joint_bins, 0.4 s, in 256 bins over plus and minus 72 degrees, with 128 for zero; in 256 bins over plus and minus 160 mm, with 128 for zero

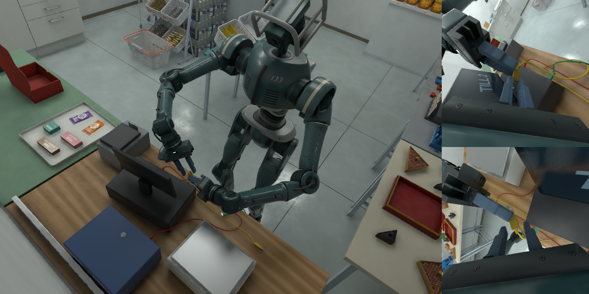R joints 72 20 -73 73 97 -75 7, 521 8 202, -11 54 -83, 61 -62 -48, 34. L joints 48 29 -48 71 115 -67 -145, 533 46 194, -3 -93 -37, -36 35 -86, 11. Torso joints 467. Base. Camera 973 499 1080, -54 -41 -74, -69 72 10

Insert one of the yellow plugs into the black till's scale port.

126 128 127 130 126 130 128 79 128 128 128 128 128 128 128 0 128 128 128 128
